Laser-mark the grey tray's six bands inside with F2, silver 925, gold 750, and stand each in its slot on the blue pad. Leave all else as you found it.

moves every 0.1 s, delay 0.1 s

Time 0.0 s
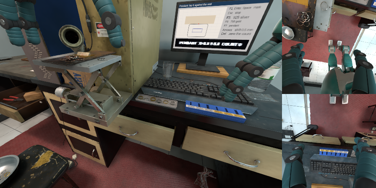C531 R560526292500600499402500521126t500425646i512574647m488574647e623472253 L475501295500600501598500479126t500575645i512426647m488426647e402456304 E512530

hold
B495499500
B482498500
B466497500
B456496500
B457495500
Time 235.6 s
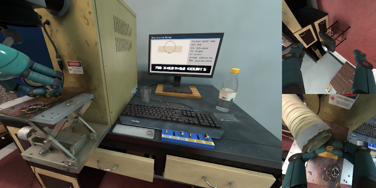C523 R435530316513577563598481503013t500484630i512513630m488515631e493457300 L430613178460557572473568432126t500575645i512426647m488426647e482517107 E466523

R500499499i500498499m500496499
R500498498t500504498
R499496495501500500500
R498496490503500500500i500499500m500495498e493495490
R498495485508501499500
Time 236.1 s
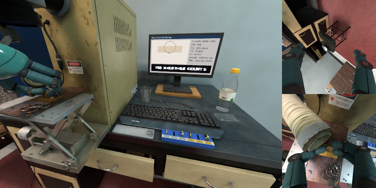C523 R435530315513576563598481503012t500485629i512512629m488516631e493456299 L430613178460557572473568432126t500575645i512426647m488426647e482517107 E466523

R498494483514501499500
R499493479514500501500
R504490472511499504500
R507490470506498506500
R508491474502497506500t500503499i500499500m500494497
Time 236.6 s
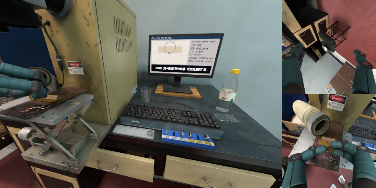C523 R441524307512562577598482499012t500485629i512512629m488516631e493453292 L437612180460557572474568431126t500575645i512426647m488426647e490515109 E466523

R506494484500498504500
hold
R500500499
hold
hold
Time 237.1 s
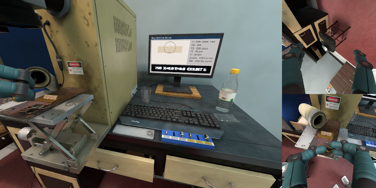C523 R443521299505561579599489502011t500485630i512511629m488516631e494449292 L437611180459557572474568431126t500575645i512426647m488426647e490515109 E466523

R509501505498497502500
R518501511495494505500
R528501517493491507500
R535501521491489508500
R539501523491488509500
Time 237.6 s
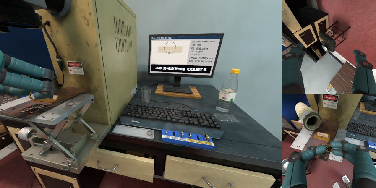C523 R450522304495566575599495511011t500485630i512511629m488516631e503445302 L437611180460557572474568431126t500575645i512426647m488426647e490515109 E466523

R539502523491488509500
R540504527491487509500e575493535
R540505531492487510500
R539506534494489511500
R537508538495490511500
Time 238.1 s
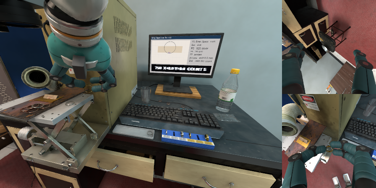C523 R471523318465574558593517534011t500485630i512511629m488516631e542441323 L437611180460557572474568431126t500575645i512426647m488426647e490515109 E466523

R534510541497491511500
R531511543499492512500m500493497
R530512543502493512500
R530513541505493511500
R528512530509492509500
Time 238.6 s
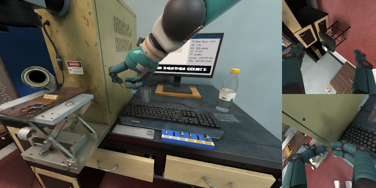C523 R488529340441566547580538547011t500485630i512511629m488515631e585449323 L437611180459557572474568431126t500575645i512426647m488426647e490515109 E466523

R525510518513491507500
R521508505515491505500
R518506496516491504500
R515504490517492503500
R515504488517492502500
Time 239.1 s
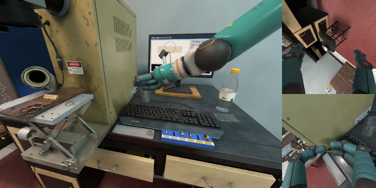C523 R501534348426546549566533568011t500485630i512511629m488515631e603459316 L437611180459557572474568431126t500575645i512426647m488426647e490515109 E466523

R517505486516491501500
R521507484516490500500
R526509484515489499500
R530512484514488498500
R535516483513487496500
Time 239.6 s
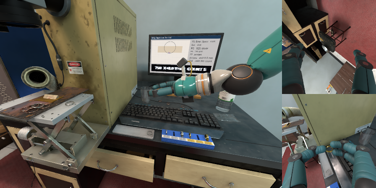C523 R512537340417531547552511585012t500485630i512511629m488515631e611463311 L437611180459557572474568431126t500575645i512426647m488426647e490515109 E466523

R539518483512487495500
R542519483511487494500
R544520483509486494500
R545521483509486493500
R544521484509486493500
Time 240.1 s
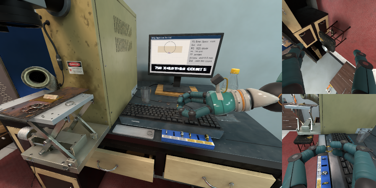C523 R534546330410530532530487595012t500485630i512511629m488515631e619461304 L437611180459557572474568431126t500575645i512426647m488426647e490515109 E466523

R539520486507488494500
R532520488506490495500e499506503
R518521493504494497500
R507522498
R502522499
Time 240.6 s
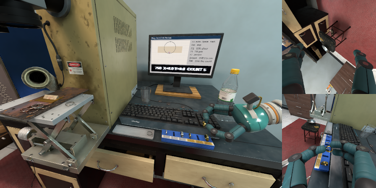C523 R553557323408536519509473596012t500485630i512511629m488515631e619464304 L437611180459557572474568431126t500575645i512426647m488426647e490515109 E466523

R500518500
R500511500
hold
hold
R500500500500499500500
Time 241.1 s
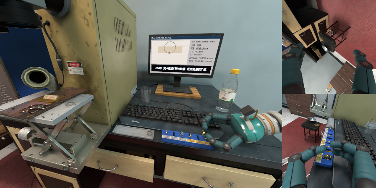C523 R554566323408536518509473596012t500485630i512511629m488515631e617471306 L437611180459557572474568431126t500575645i512426647m488426647e490515109 E466523

hold
hold
hold
R497501501501502496500
R494502501501504492500
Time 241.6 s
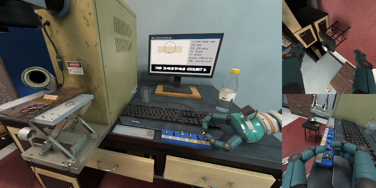C523 R554566323408536517508473596012t500485630i512511629m488515631e617471307 L437612180459557572474568431126t500575645i512426647m488426647e490515109 E466523

R492503501501504491500
R492503501501503492500
R495503500501502495500
R497504500
R498504500
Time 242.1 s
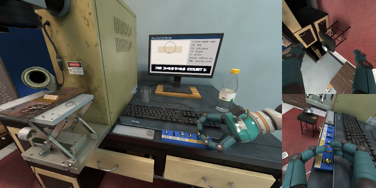C523 R550568323415547524510469595012t500485630i512511629m488515631e618467306 L437612180459557572474568431126t500575645i512426647m488426647e490515109 E466523

R498503501
hold
hold
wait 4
R499501500
hold
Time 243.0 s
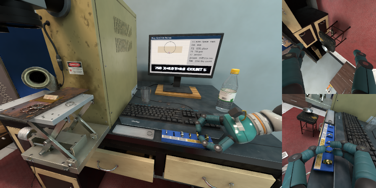C523 R549569323415547524510470595012t500485630i512511629m488515631e617468306 L437612180459557572474568431126t500575645i512426647m488426647e490515109 E466523

R500501500
R500501500
R500501500
R501501500
R502501499
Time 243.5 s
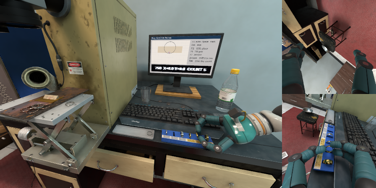C523 R549569324415547524510469595011t500485630i512511629m488515631e617469306 L437612180459557572474568431126t500575645i512426647m488426647e490515109 E466523

R502500499
R502500499
hold
R501500500
hold
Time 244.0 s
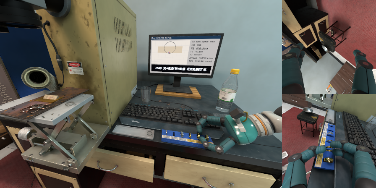C523 R550570323415547524510470595011t500485630i512511629m488515631e617469306 L437612180459557572474568431126t500575645i512426647m488426647e490515109 E466523

hold
hold
Rt500502499m500496498
Rt500500499m500499500
Rt500498500i500502500m500502500
Rt500497500i500503500m500503500
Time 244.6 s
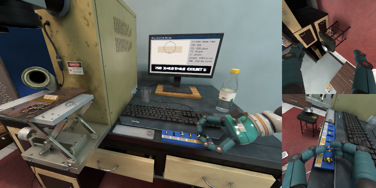C523 R550570323415547524510470595012t500484630i512511629m488515631e618469306 L437612180459557572474568431126t500575645i512426647m488426647e490515109 E466523

Rt500496500i500506500m500505500
Ri500505501m500502500
Ri500504501
Ri500503501
R500498500
